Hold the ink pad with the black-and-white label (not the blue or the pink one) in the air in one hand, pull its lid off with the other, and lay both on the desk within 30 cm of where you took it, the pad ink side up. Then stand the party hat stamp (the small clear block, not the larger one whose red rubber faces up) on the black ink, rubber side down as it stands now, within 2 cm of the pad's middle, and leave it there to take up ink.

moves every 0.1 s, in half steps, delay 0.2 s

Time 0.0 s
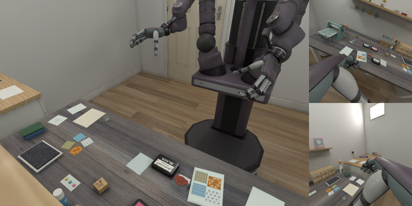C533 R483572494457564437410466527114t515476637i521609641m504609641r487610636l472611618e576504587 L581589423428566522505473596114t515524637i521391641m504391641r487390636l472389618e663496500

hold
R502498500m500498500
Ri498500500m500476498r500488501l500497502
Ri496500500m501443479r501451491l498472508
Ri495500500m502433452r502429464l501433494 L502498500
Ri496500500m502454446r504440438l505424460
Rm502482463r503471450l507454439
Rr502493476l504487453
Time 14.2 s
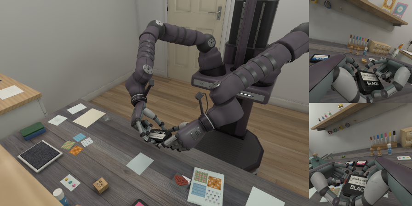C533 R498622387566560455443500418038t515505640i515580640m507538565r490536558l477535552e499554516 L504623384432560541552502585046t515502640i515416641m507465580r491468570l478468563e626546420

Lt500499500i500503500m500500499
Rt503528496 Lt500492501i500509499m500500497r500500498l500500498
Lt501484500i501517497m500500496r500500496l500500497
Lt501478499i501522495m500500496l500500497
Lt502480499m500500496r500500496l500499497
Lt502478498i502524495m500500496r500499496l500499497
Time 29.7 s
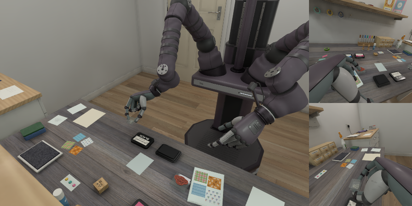C533 R476629417468571437410500545013t516521639i515560640m507537565r491537557l477535552e531525501 L549616377444573539557500582058t515509640i515406640m507465580r491468570l478468563e656529425

R603502418500478500500
R601510420498480498500
R591520428498484500500
R577532441500490500500
R561538455500494500500
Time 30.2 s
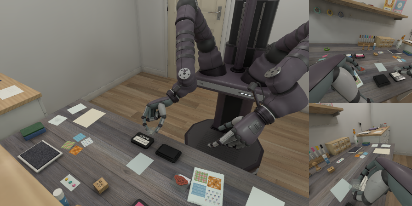C533 R495630401478571433405500532013t516521639i515560640m507537565r491537557l477535552e538528492 L549616377444573539557500582058t515509640i515406640m507465580r491468570l478468563e656528425

R543538467
R530528479
hold
hold
R502500500
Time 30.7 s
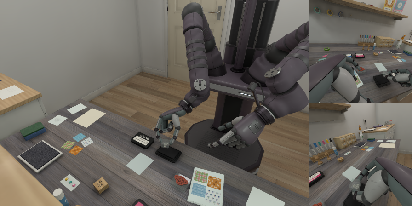C533 R507637392480571432404500529013t516521639i515560640m507537565r491537557l477535552e541534485 L549616376444573539557500582058t515509640i515406640m507465580r491468570l478468563e656528425

hold
hold
R500510502
R500520504
R500528504
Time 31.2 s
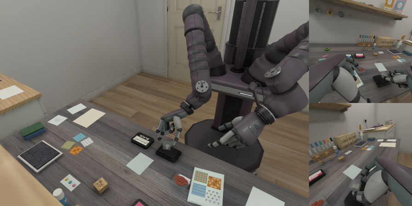C533 R507638392480571432404500528013t516521639i515560640m507537565r491537557l477535552e542535484 L549616376444573539557500582058t515509640i515406640m507465580r491468570l478468563e656528425

R500526502
R500520502
R500516502
hold
hold
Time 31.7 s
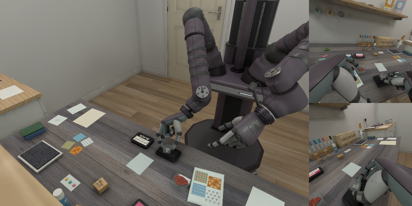C533 R507643392480571432404500528013t516521639i515560640m507537565r491537557l477535552e542538482 L549616376444573539557500582058t515509640i515406640m507465580r491468570l478468563e656529425

hold
hold
Rt500506499i501494498
Rt501500500i500499500
Rt500498500i500502500
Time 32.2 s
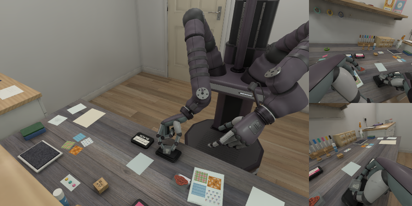C533 R507644392480571432404500529014t515520639i515561640m507537565r491537557l477535552e542538482 L549616376444573539557500582058t515509640i515406640m507465580r491468570l478468563e656528425

Rt500496500i500504500
Rt499490500i500512500m500499504r500498503l500499502
Rt499490500i500513500m500498508r500498506l501498505
Rt500494500i500509500m500498510r500498506l501498505
Rm500499509r500499507l500499506
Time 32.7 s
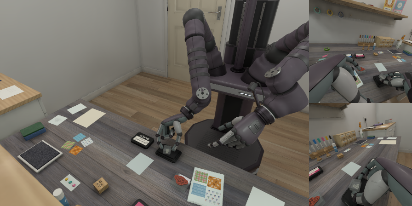C533 R507644392480571432404500529028t515511639i515572641m507536569r491535560l477534554e542538482 L549616376444573539557500582058t515509640i515406640m507465580r491468570l478468563e656529425

R500488506m500500506r500498506l500498505
R504468516m500500504r500498505l500499504
R510442528
R523424540r500499502l500500501
R533414549r500500501
